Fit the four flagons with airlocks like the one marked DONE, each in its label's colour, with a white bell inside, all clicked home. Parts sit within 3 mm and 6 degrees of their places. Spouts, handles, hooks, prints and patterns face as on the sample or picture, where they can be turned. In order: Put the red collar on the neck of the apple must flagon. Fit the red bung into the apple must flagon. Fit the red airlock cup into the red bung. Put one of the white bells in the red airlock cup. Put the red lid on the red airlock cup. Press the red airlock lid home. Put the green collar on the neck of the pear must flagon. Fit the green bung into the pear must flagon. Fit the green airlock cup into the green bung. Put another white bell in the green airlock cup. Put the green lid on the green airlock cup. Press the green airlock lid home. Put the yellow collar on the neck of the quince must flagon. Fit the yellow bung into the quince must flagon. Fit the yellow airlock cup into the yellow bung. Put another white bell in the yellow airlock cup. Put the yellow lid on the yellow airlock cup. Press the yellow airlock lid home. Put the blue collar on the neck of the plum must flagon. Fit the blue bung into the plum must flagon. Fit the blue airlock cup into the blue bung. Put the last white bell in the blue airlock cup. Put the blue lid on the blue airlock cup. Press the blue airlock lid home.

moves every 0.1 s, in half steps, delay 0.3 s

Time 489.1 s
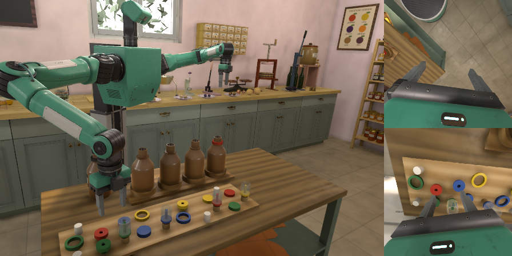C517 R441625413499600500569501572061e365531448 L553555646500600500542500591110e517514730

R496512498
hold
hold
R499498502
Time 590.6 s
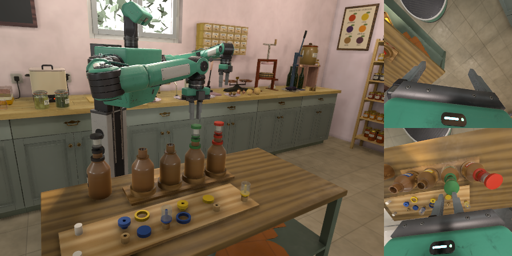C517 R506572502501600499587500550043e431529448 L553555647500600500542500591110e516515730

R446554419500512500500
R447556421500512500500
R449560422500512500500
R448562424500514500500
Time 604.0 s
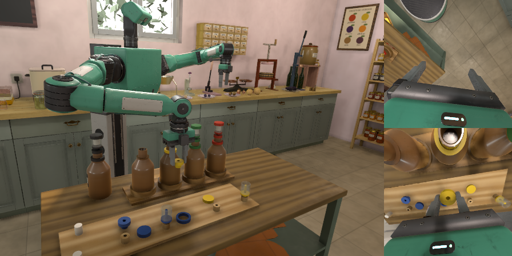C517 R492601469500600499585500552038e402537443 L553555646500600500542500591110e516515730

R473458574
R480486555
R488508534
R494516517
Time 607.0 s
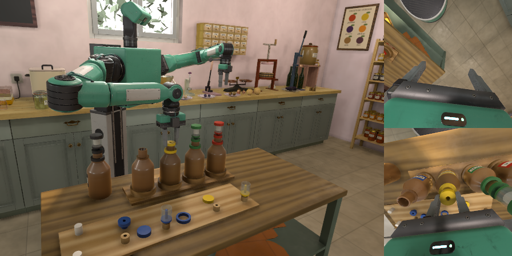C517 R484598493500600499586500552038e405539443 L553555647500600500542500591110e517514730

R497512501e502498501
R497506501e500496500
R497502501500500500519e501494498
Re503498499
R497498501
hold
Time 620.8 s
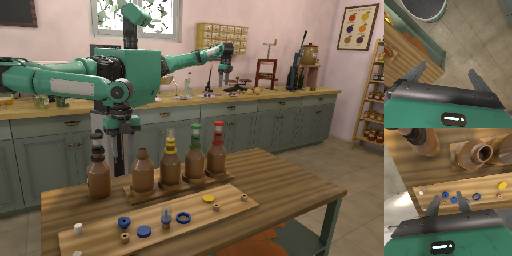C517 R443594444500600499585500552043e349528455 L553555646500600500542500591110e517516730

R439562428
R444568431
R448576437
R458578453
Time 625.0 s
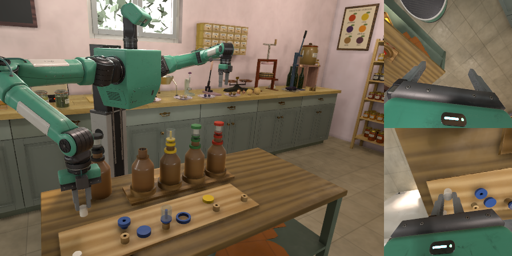C517 R423619421500600499585501552022e346527457 L553555646500600500542500591110e517516730

R559432575
R559434575
R559436575
R561438576
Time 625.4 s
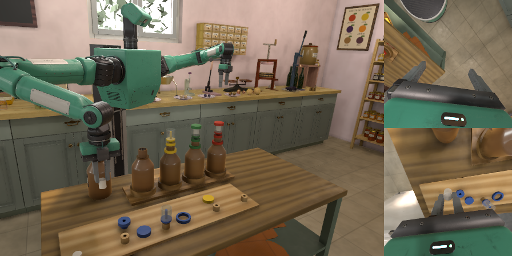C517 R436603435500600499585501552022e347527456 L553555646500600500542500591110e517516730

R562440579
R562442579
R562444579
R564446580
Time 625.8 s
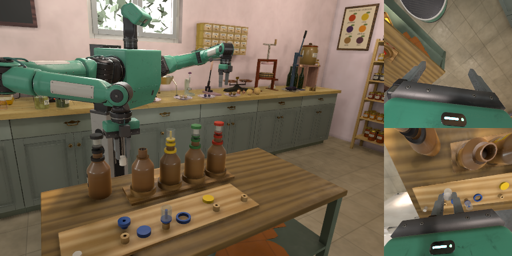C517 R449590451500600499586501552022e356529452 L553555646500600500542500591110e517516730

R565446582e593500472 Le501498498
R565448582e601494475
R566450580e609492481
R565456582e611488487
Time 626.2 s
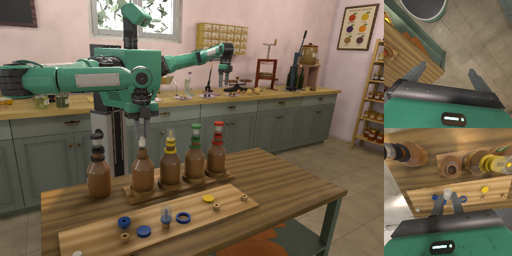C517 R463579468500600499586501552022e373531446 L553555646500600500542500591110e517516730

R560462578e610488493
R555472571
R542492551
R526508533
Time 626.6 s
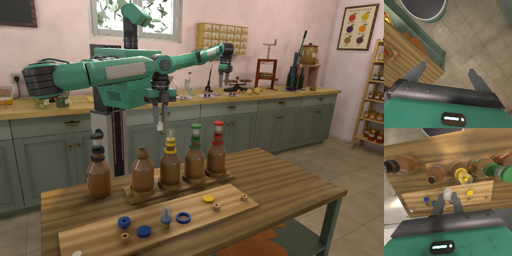C517 R477569485500600499586501552022e396528442 L553555646500600500542500591110e517515730

R510512516
R500510504
R497506501
hold
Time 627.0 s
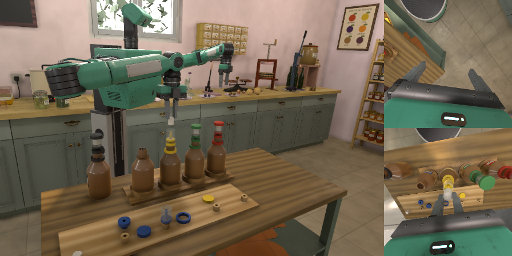C517 R484569493500600500586501552022e407528443 L553555646500600500542500591110e516515730

hold
hold
hold
hold
R496500498
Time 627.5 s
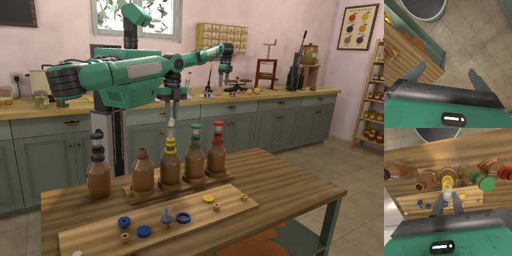C517 R484570493500600500585500552022e407529443 L553555646500600500542500591110e516515730

R495500497
R496500500
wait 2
R498502499
R498506499
R497512501
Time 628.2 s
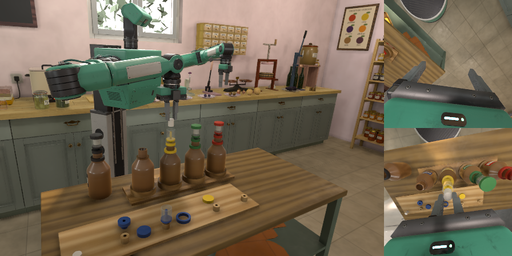C517 R484571493500600500585500552022e407529443 L553555646500600500542500591110e516515730

R497516501
R497520501
R498522499
R498524499
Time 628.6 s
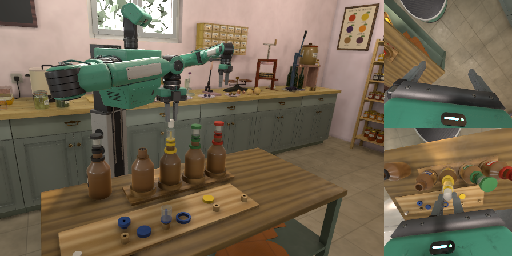C517 R484573493500600500585500552022e407530443 L553555646500600500542500591110e516515730

R497524501
R497518501
R497510501
R498504499
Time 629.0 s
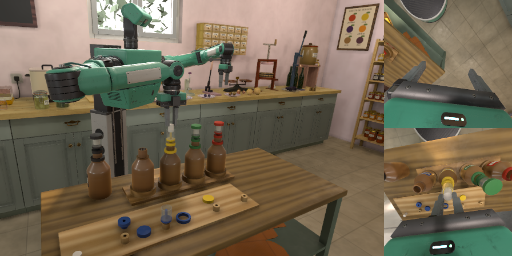C517 R484578493500600500585500552022e406532443 L553555646500600500542500591110e516515730

hold
hold
R497498501
R497498501500500500518
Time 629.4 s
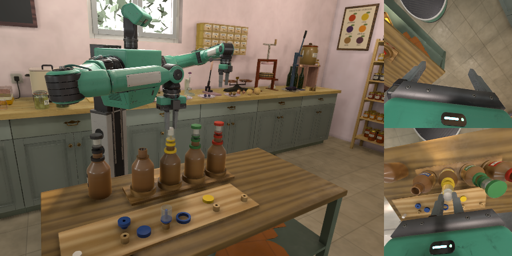C517 R484580493500600500585500552022e406532443 L553555646500600500542500591110e516515730

hold
hold
hold
R498494499
R501476498
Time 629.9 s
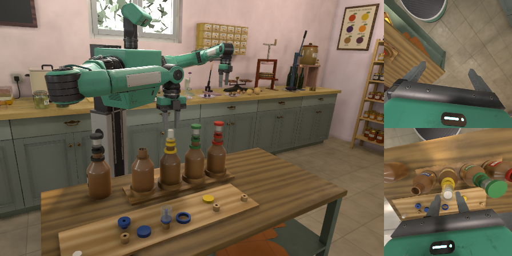C517 R484580493500600500585500552040e406532443 L553555646500600500542500591110e516515730

R507460495500500500525
R527468480
R551488463e530492501
R570520452e540500504
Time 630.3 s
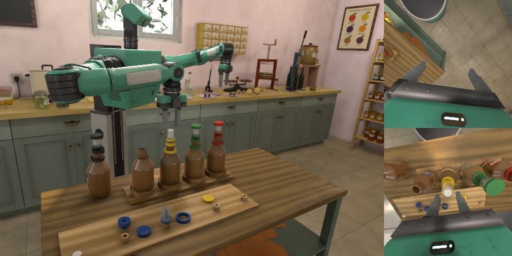C517 R485576492500600500585500552050e407531443 L553555646500600500542500591110e516515730

R577548446
R576566448
R571572450
R566580454
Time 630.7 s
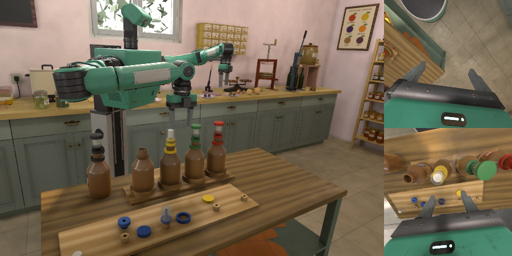C517 R498579483499600500585501552065e414532444 L553555646500600500542500591110e517516730

R561588456
R555594460
R550598464
R540604473
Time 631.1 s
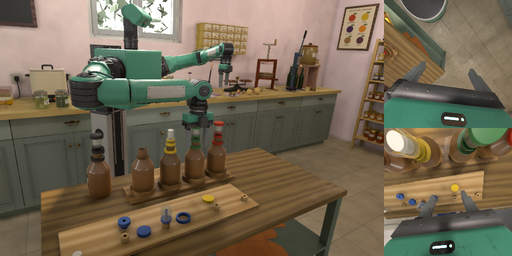C517 R513596473499600500585501552065e424538446 L553555646500600500542500591110e516516730

R530608479
R520604485499500497500
R512594493e523536518
R504574497
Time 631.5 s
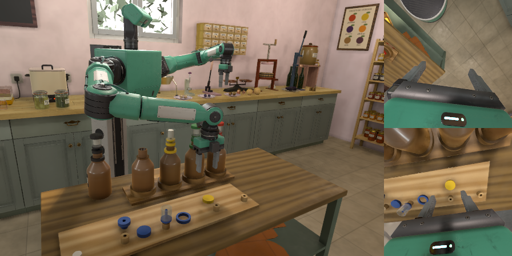C517 R522618466499600500585501552065e432547450 L553555646500600500542500591110e516516730

R500552500
R497530501
R497514501
R498504499
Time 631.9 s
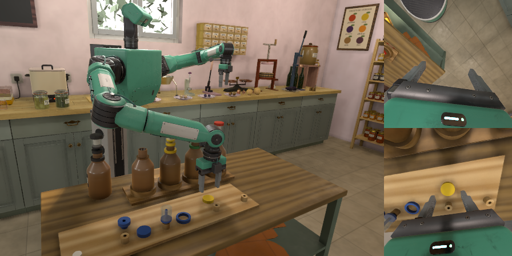C517 R524634465500600499585501552065e435553452 L553555646500600500542500591110e516515730

hold
hold
hold
R497514501
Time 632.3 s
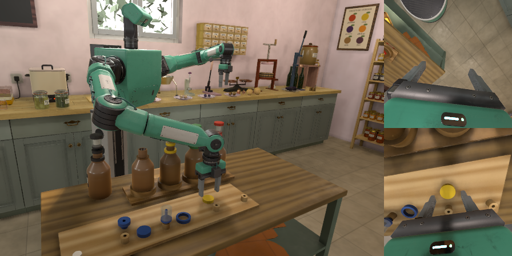C517 R523636465500600499585501552065e435554453 L553555646500600500542500591110e516515730

R497528501
R497532501
R496526498
R497518501
R497510501
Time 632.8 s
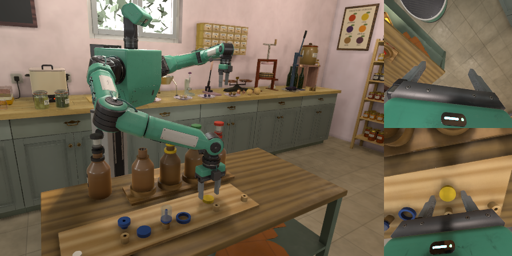C517 R523641465500600499585501552065e435556453 L553555646500600500542500591110e516515730

hold
hold
R497498501500500500460
R497498501500500500460
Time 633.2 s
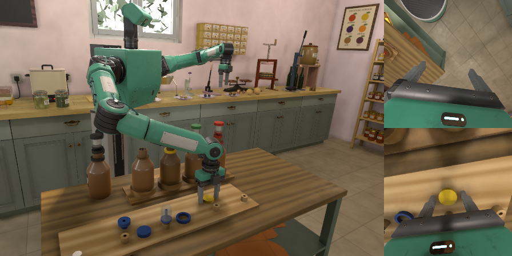C517 R523644465500600499585501552065e436558454 L553555646500600500542500591110e516515730

R497498501500500500460
R500498500500500500490
R500498500500500500490
R497498501500500500490
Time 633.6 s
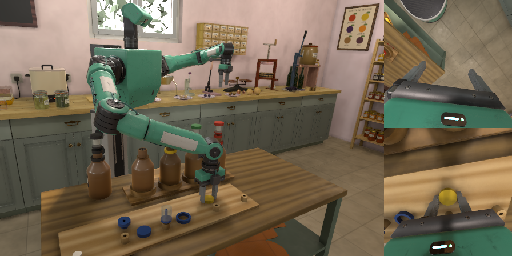C517 R523644465500600499585501552044e436558454 L553555646500600500542500591110e516515730

R497494501
R498482499
R498466499
R496438500
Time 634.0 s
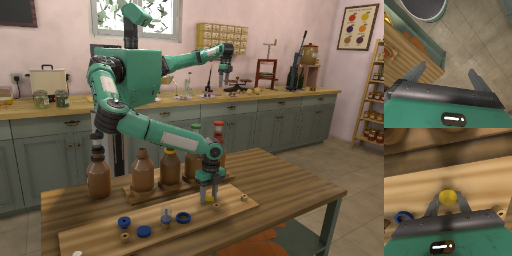C517 R523643465500600499585501552044e436558454 L553555646500600500542500591110e516515730

R495414502
R488398507
R481394511
R473394516
